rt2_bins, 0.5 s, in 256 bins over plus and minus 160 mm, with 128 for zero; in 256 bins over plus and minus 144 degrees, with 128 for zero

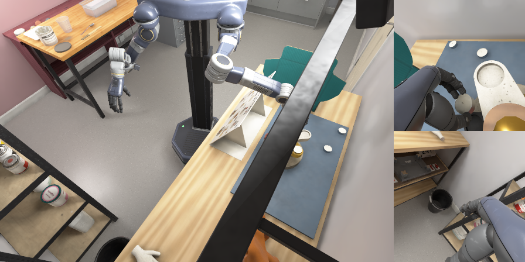R 406 -282 200, 0 0 -100, 100 0 0, 96, tips 15 -12 123, 21 106 124, 4 106 125, -13 107 122, -28 104 102. L 360 587 131, 15 -2 -99, 43 -90 9, 32, tips 15 -21 124, 24 -68 126, 6 -68 125, -10 -43 56, -22 -42 51. Base. Camera 1098 311 1021, -57 -18 -80, -22 97 -6

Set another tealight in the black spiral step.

0 128 128 128 128 128 128 0 128 128 128 128 128 128 128 128 128 128 128 128 128 128 128 131 103 109 128 127 135 211 128 128 128 128 128 128 128 128 128 128 128 128 128 128 128 128 128 128
